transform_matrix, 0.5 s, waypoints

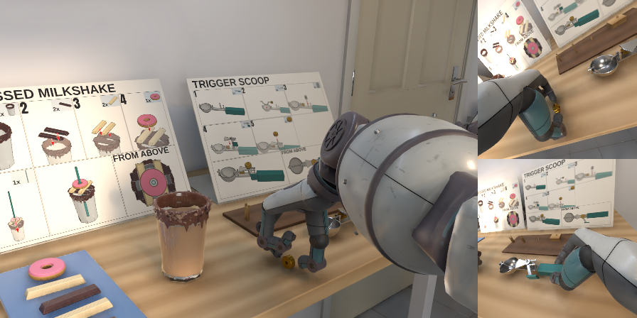R 679 133 21, 9 69 -72, 99 -13 -1, 8, tips 22 38 153, 24 77 155, 9 55 78. L 655 440 10, -2 5 -100, -100 -7 1, 19, tips 24 -31 133, 25 -86 135, 9 -54 92. Camera 223 967 396, 70 -66 -29, -68 -73 2
right matrix: 0.101 0.991 0.086 0.679 0.712 -0.132 0.690 0.133 0.695 -0.009 -0.719 0.021; gripper: 0.008; thumb: 0.022 0.038 0.153; index: 0.024 0.077 0.155; middle: 0.009 0.055 0.078
left matrix: 0.068 -0.998 -0.019 0.655 -0.996 -0.069 0.053 0.440 -0.055 0.015 -0.998 0.010; gripper: 0.019; thumb: 0.024 -0.031 0.133; index: 0.025 -0.086 0.135; middle: 0.009 -0.054 0.092

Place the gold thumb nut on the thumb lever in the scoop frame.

right matrix: 0.101 0.991 0.086 0.679 0.712 -0.132 0.690 0.134 0.695 -0.008 -0.719 0.021; gripper: 0.000; thumb: 0.026 0.071 0.140; index: 0.030 0.046 0.141; middle: 0.009 0.055 0.079
left matrix: 0.058 -0.998 0.011 0.655 -0.857 -0.056 -0.512 0.433 0.512 0.021 -0.859 0.009
